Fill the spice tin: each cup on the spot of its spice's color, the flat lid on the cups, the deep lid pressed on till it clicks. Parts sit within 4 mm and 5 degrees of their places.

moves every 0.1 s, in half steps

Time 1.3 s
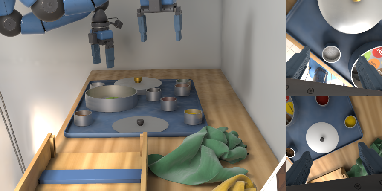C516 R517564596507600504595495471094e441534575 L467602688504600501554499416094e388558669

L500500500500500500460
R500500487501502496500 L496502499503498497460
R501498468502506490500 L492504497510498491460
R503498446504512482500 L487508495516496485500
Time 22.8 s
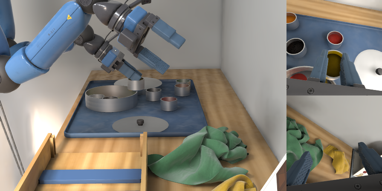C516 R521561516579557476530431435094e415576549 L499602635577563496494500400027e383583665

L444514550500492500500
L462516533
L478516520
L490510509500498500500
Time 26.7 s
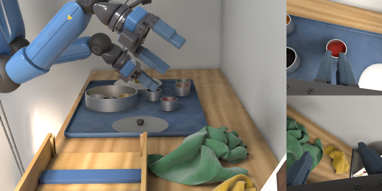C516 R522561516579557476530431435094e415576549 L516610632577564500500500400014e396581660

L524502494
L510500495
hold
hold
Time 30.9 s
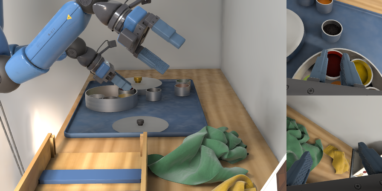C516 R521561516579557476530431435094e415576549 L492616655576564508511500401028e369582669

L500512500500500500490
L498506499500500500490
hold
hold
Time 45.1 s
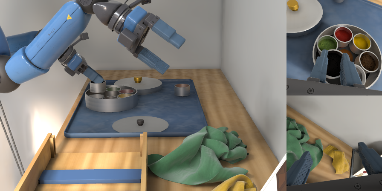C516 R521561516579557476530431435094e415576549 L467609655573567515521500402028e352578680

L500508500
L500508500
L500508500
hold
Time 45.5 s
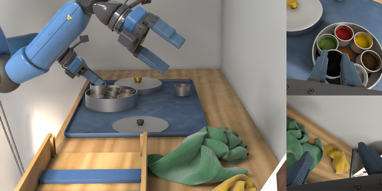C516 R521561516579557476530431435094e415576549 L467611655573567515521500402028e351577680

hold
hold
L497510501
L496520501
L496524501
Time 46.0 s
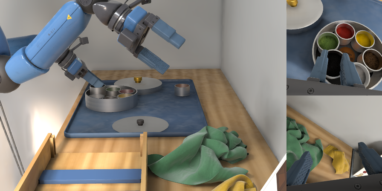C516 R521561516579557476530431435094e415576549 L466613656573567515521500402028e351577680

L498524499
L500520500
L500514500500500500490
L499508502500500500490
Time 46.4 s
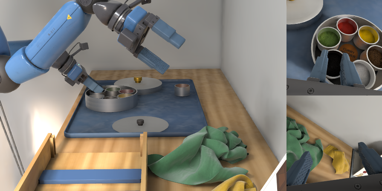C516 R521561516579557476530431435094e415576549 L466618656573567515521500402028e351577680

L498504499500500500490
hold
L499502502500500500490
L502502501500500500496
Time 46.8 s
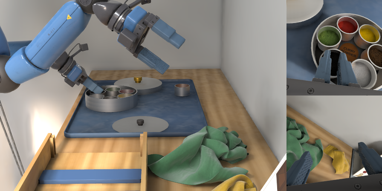C516 R521561516579557476530431435094e414576549 L466618656573567515521500402018e351577680

L500502500
hold
hold
hold
hold
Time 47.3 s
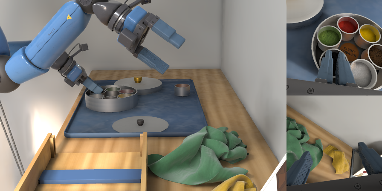C516 R521561516579557476530431435094e414576549 L466619656573567515521500402012e351577680

hold
hold
hold
hold
L502482501
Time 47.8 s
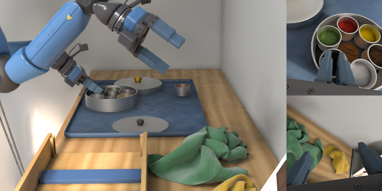C516 R521561516579557476530431435094e414576549 L466618656572567515521500402014e351577680

L504462501
L514448503
L530444507500498500500
L557462514501498498500
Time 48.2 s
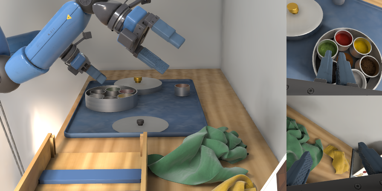C516 R521561516579557476530431435094e415576549 L471607657573567516521500402014e353578678

L582486519501498498500
L594502522501498498500
L598506523501498498500
L599508526
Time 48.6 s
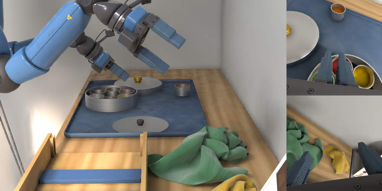C516 R521561516579557476530431435094e415576549 L492608662573566517523500403014e369582669

L599506526501498498500
L597506525
L598508523501498498500
L598508523501498498500
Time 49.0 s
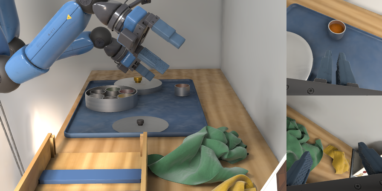C516 R521561516579557476530431435094e415576549 L514609668574565518524500403014e390582666

L594506522499498497500
L584506520499498497500
L568506517
L547504511501500498500
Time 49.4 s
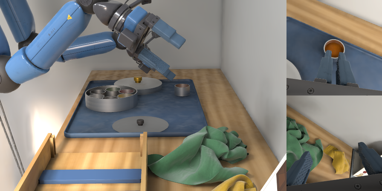C516 R522561516579557476530431435094e415576549 L532611672574564519525500403014e407579665

L528502506
L512500502
hold
L500500500
hold
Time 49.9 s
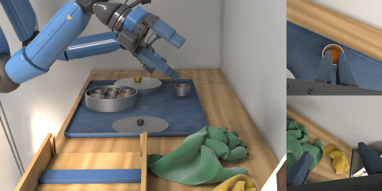C516 R521561516579557476530431435094e414576549 L534611672575564519525500403014e411577665

L502502501
L514510503
L525520507
L529526508
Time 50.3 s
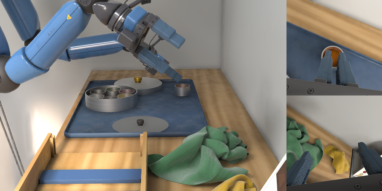C516 R521561516579557476530431435094e414576549 L537613673575564519525500403014e414576665

L529528508
L521526506
L510520502500500500516
L504508499
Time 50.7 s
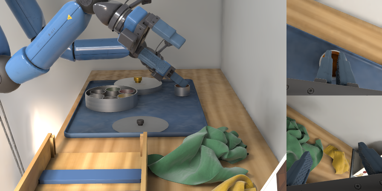C516 R522561516579557476530431435094e415576549 L542619675574564519525500403014e419574666

hold
L498500499
hold
hold
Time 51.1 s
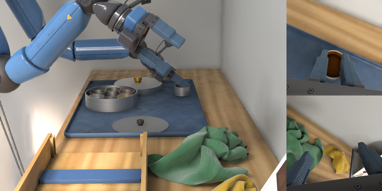C516 R521561516579557476530431435094e414576549 L542619674575564519525500403028e419574666

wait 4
L499502502
hold
hold
L500482500
L498460499
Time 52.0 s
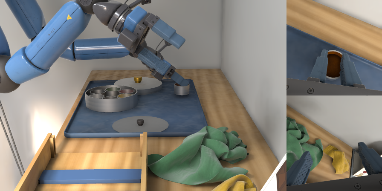C516 R521561516579557476530431435094e414576549 L542617675575564519525500403028e419574666

L491436495500504500500
L478424490500506500500
L454438481500508500500
L430462470502508501500
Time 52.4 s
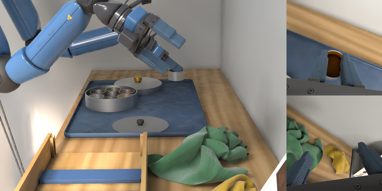C516 R522561516579557476530431435094e415576549 L535603671575564515520500402028e413576666

L416484463503508499500
L406496459500510500500
L402502460500510500500
L404502460500508500500
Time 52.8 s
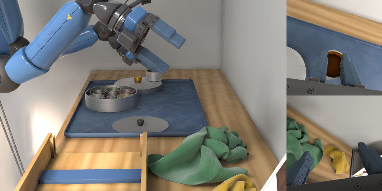C516 R521561516579557476530431435094e415576549 L514602662576564511513501401028e394582665

L404504459500508500500
L404502459500510500500
L404502459500510500500
L406504459500508500500
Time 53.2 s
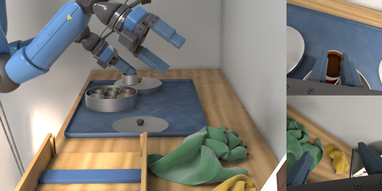C516 R521561516579557476530431435094e415576549 L493602653577564505507501400028e374583668

L417510465498508499500
L432514471498508499500
L454516481
L474516488500502500500
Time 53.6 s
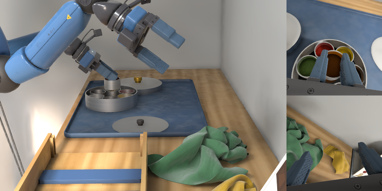C516 R521561516579557476530431435094e415576549 L480605648577564502502500400028e361581673

L489510494500502500500
hold
hold
hold
L500502500
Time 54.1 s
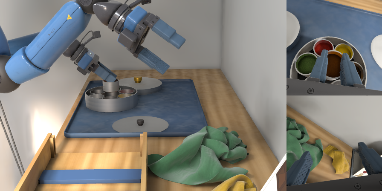C516 R521561516579557476530431435094e415576549 L479606647577564501502500400028e360580674

L500506500
L500510500
L500510500
L500510500
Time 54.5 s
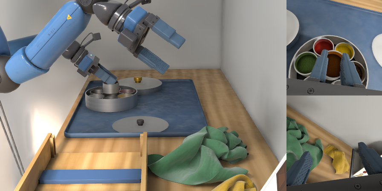C516 R521561516579557476530431435094e415576549 L479608647577564501502500400028e359580674

L500510500
L500510500
L500510500
L500508500
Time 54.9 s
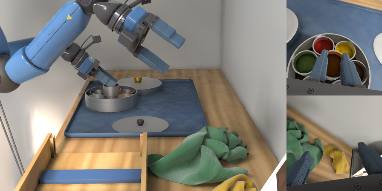C516 R521561516579557476530431435094e415576549 L479611647577564501502500400028e359580674

hold
hold
hold
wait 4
L498508499
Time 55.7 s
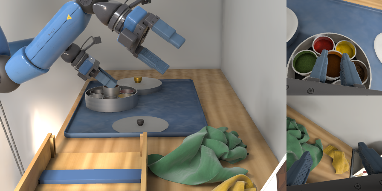C516 R521561516579557476530431435094e415576549 L479611647577564501502500400028e359580674

L498518499
L498524499
L499526502
L499520502
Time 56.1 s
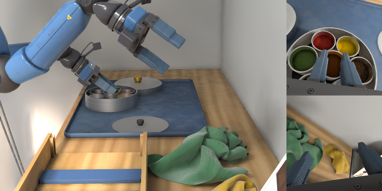C516 R521561516579557476530431435094e415576549 L479617647577564501502500400028e359580674

L500514500500500500490
L498508499500500500490
L498504499500500500490
hold
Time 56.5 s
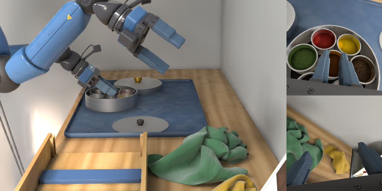C516 R521561516579557476530431435094e415576549 L479618647577564501502500400018e359580675

L500502500500500500490
L502500501500500500496
hold
hold
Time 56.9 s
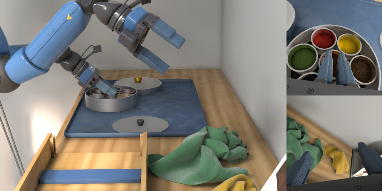C516 R521561516579557476530431435094e414576549 L479618647577564501502500400014e359580674

hold
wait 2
L498480499
L499458496500502500529
L506448483500504500500
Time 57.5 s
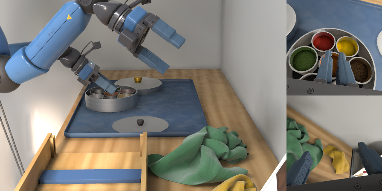C516 R521561516579557476530431435094e415576549 L479614647577564501501500400014e359580674

L512446466499506502500
L522464440501510503500
L531488415501512503500
L535502404499514502500
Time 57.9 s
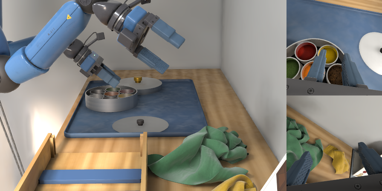C516 R521561516579557476530431435094e414576549 L484606634576565496494501400041e369582672

L536504400500514500500
L535504398500514500500
L533504397499514502500
L534504402499514502500
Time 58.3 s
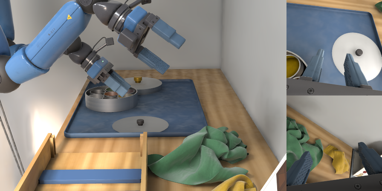C516 R521561516579557476530431435094e415576549 L492608612575565488484501401043e383583664

L532508405499514502500
L526520422499512502500
L519532443499510502500
L509534469
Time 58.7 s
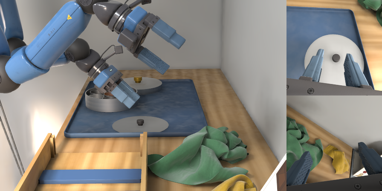C516 R521561515579557476530431435094e415576549 L498612594572567482475501403043e393581655

L503528491500504500500
L500514500
hold
L498500499
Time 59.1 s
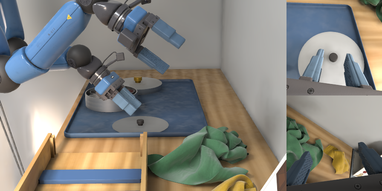C516 R521561516579557476530431435094e415576549 L498616593572567481474501404043e394581655

hold
L502502501
L511510498
L519518494
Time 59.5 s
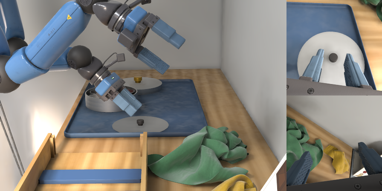C516 R521561516579557476530431435094e415576549 L499617593572567481474501404043e395581654

L522524493
L522528493
L517524495
L508516496497500501460
